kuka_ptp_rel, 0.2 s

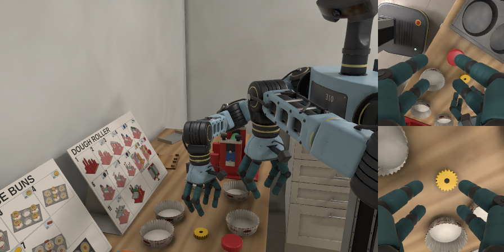R joints 61 15 -69 88 66 -96 24, 455 6 94, -5 10 -99, 75 66 3, 42, tips 19 -29 131, 19 29 131, -19 29 131, -19 -29 131. L joints 95 57 -82 135 101 -97 -89, 332 162 234, 0 0 -100, 98 21 0, 31, tips 19 24 131, 19 -23 131, -19 -23 131, -19 24 131. Torso joints 706. Base. Camera 546 813 612, -6 -95 -32, -100 7 -2

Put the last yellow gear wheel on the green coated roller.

R: PTP_REL {A1 0.48, A2 -1.59, A3 -1.10, A4 -1.73, A5 -1.06, A6 -0.24, A7 -0.89}
R: GRIP(42.1)
L: PTP_REL {A1 -0.01, A2 -0.03, A3 -0.02, A4 -0.07, A5 -0.02, A6 0.00, A7 -0.04}
L: GRIP(31.0)
